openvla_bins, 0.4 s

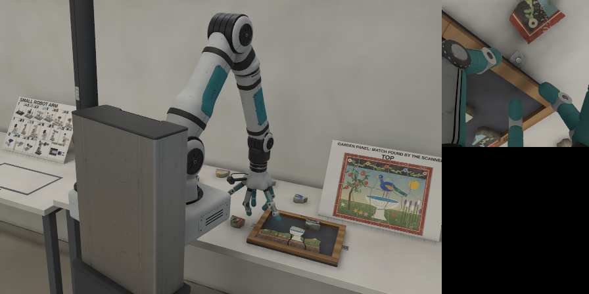R 120 216 1428, -5 94 34, 57 -25 78, 56, tips 0 -36 147, 113 -37 129, 21 29 147, -21 30 147, -112 -36 130. Base. Camera 746, 5 -94 -33

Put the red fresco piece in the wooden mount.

97 128 128 122 221 161 92 128 128 128 128 128 128 128 128 128 128 128 128 128 128 128 128 128 128
